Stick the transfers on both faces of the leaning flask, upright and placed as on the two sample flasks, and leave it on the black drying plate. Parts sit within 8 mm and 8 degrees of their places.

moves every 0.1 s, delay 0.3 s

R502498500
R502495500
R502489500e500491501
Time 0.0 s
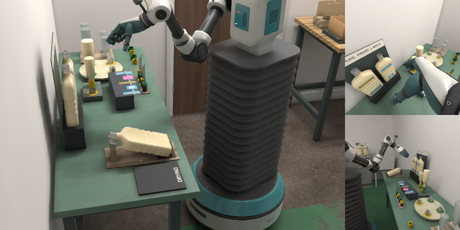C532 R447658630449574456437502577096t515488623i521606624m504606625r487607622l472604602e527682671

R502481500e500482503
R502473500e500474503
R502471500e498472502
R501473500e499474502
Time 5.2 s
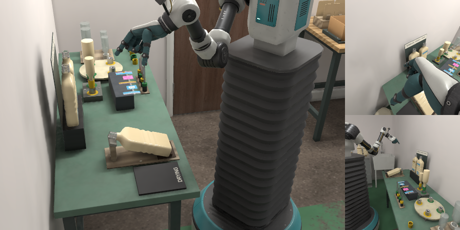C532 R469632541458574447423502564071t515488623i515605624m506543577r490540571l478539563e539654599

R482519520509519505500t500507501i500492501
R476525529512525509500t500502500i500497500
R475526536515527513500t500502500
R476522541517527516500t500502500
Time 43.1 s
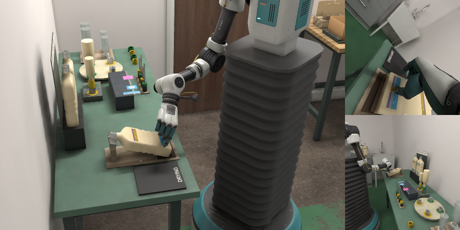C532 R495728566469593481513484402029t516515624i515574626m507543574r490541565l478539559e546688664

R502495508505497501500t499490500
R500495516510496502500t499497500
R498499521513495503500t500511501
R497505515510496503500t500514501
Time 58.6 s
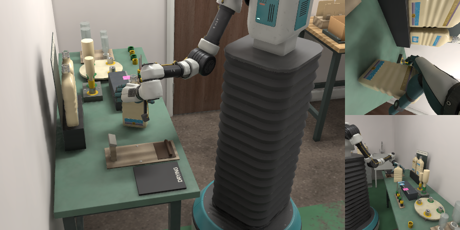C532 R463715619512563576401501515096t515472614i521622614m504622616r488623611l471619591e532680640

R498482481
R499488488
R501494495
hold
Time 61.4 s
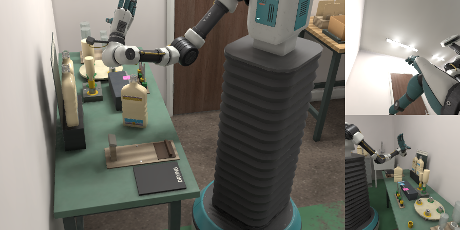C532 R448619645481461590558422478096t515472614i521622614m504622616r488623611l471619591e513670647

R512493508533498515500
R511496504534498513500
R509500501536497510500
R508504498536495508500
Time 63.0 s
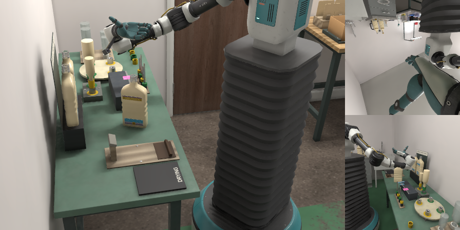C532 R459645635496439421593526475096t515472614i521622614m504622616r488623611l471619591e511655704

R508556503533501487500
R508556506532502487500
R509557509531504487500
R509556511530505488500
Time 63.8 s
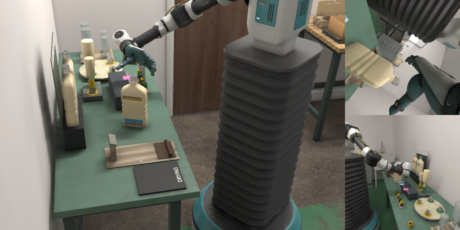C532 R464697638484529406599505484096t515472614i521622614m504622616r488623611l471619591e516654710

R502510498505501498500
hold
hold
hold
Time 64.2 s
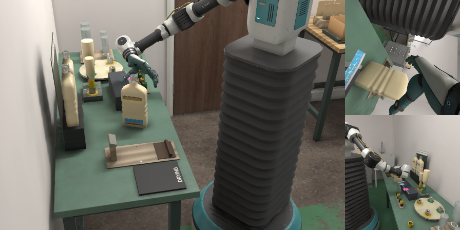C532 R466709640483546413598500481096t515472614i521622614m504622616r488623611l471619591e517658708

hold
hold
R500498498
hold
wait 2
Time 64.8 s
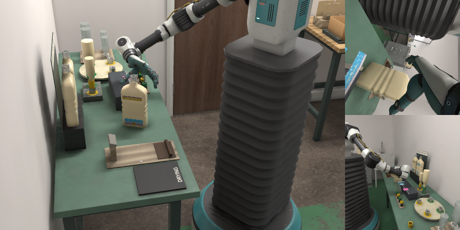C532 R465709640483546413598500481096t515472614i521622614m504622616r488623611l471619591e517658708

R499505487501500500500
R498511475
R497512470
R497511474501501500500t501503502i500497502m500497502r500497502l500497503
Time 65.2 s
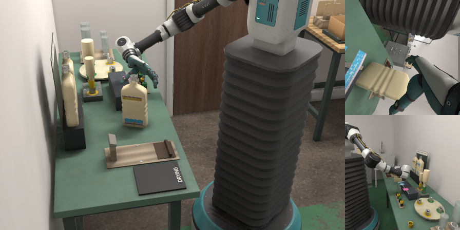C532 R465710638483547413598500481096t515472614i521622614m504622616r488623611l471619591e517659706

R498508481t501504502i500497501m500498500
R499505488t500502502i500495503m500495503r500495503l501496504
R500502493t500503502i500496503m500496503r500495503l501496503
R500501495t500503502i500498502m500496503r500496503l500495504
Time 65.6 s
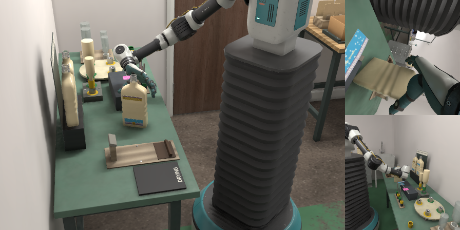C532 R463715627482547414598500480096t515474615i521619615m504620617r488621613l471616593e516665696

R500500496i500497502m500496503r500496503l500496503
R500500496t500508504i500496503m500495503r500496503l500495504
R500500497t500503502m500495503r500495503
R501500497t500506504i500495503m500495503r500495503l500496503
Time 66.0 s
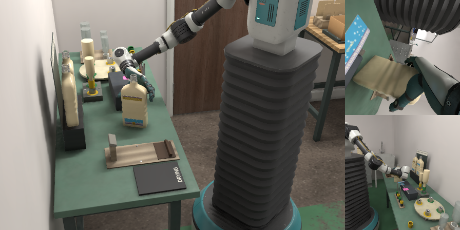C532 R463716625482547414598500480096t515478618i521616618m504615620r488615617l472611597e515667693

R501499498t500506503i500494503m500495502r500495503l500496503
R501499498i500494503m500496502r500496502
Rt500506502i500499501m499500500r500495501l500499501
Rt500515504i500495501m500498500r500498501
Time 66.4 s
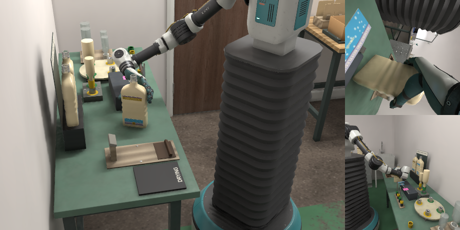C532 R463717624482547414598500480096t515484621i521610622m504609624r488609620l472606601e515667692

Rt500528505i500487503m500494500r500498501l500498501
R501499499t501539504i500482504m500491501r500495501l500497502
Rr500493502l501496502
Ri500483504m500491501r500494502
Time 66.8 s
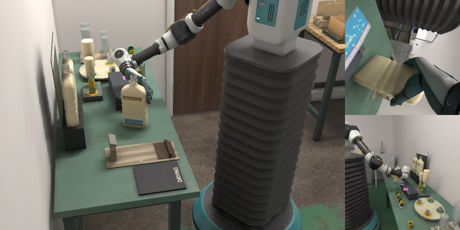C532 R463717624482547414598500480096t515488623i521607623m504606624r488608621l471606601e515667692

Rr500492502l501497501
Rt500535503r500494502l501500500
R500497500l501501499
R500485499
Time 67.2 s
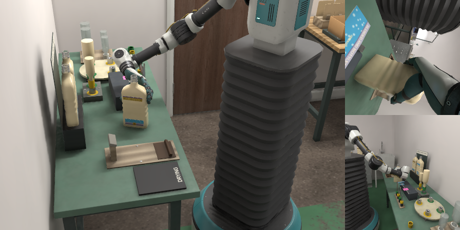C532 R463717624482547414598501480096t515490623i521607623m504607624r488607621l472604602e515667692

R500472496501501498500
R502469489505502494500t496535502m500490501l500501500
R506475481509504489500
R507486474512506486500
R506495470514508485500t494534502i499481504r501493502l500498501
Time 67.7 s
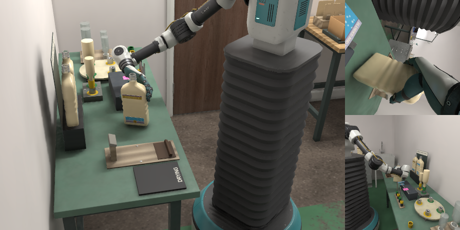C532 R462711623482549415598499479096t518490624i521607623m504607624r488607621l472605601e515665695

R505500468515509485500l500497502
R504500467515509484500
R504498467517508483500i500482504l500499500
R503496468518508484500
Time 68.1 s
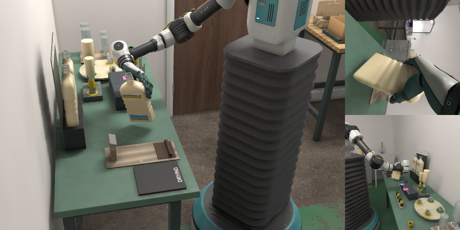C532 R465708612486567427594485468096t517490623i521607623m504607624r488607621l472605602e513667687

R503497471521509484500
R505499475522510485500t495535503l501497502
R506500475522513487500
R507502475520515490500
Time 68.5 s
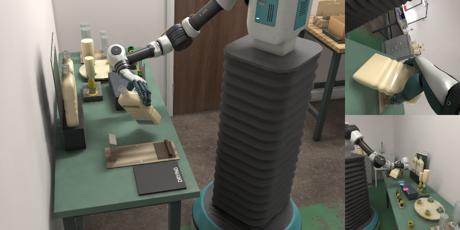C532 R466709599496585447584474452096t516489623i521606623m504606624r488607622l472605602e509668671

R508502473519517492500t495536503l501499501
R508501472518519493500
R507500470516521494500
R506501468514522494500
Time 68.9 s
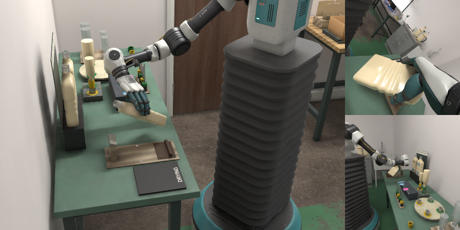C532 R468712590505597476568478429096t515489623i521606623m504606625r488607622l472604602e508668659

R504503466513523495500
R503506468511522496500
R502510476507516498500
R501512486504510499500t498536503i499484503m500491501l500498501
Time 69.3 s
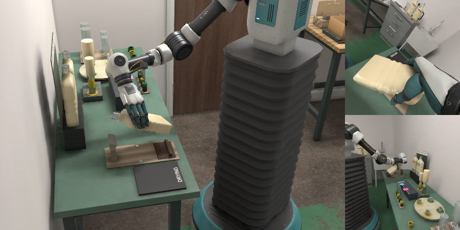C532 R470714577510599496541492409096t514488623i521606623m504606625r488607622l472605602e510668649

R500508495
hold
R501497500500500500500
R502496500
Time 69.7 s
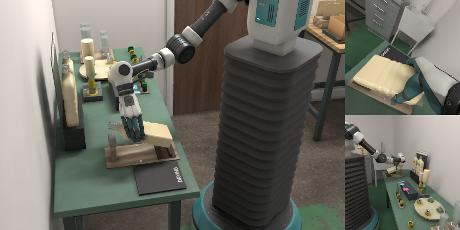C532 R470719569513599504521501402096t514488623i521605623m504605625r488607622l472605602e511668643

hold
R502498500
R501506501501500499500
R501513502501499498500
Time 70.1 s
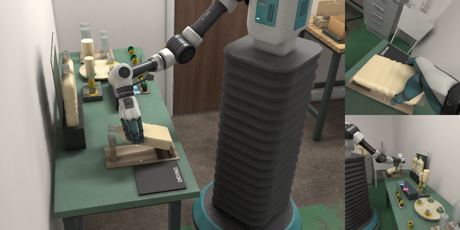C532 R470720568513599504521501402096t514488623i520605623m504605625r488606622l472605602e511667643

R501513502501499498500
R500510501
R499508500
R499507499
